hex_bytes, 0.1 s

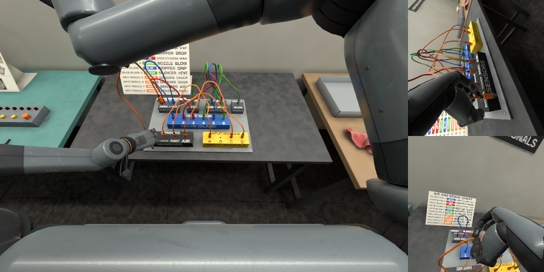R -202 264 419, -31 94 16, 43 -1 90, 0, tips 17 37 108, 24 51 109, 6 45 63, -14 42 56. L -253 617 369, -29 79 53, -89 -1 -46, 25, tips 16 -26 123, 25 -68 124, 6 -67 124, -14 -67 121. Base. Head 0 57. Camera 713, 0 84 54, 100 0 0

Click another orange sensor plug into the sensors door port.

800800800800800800FFF80080080080080080080080080080080080080A8007F9800800800BE1800800800800800800800800800800800800800800800800800
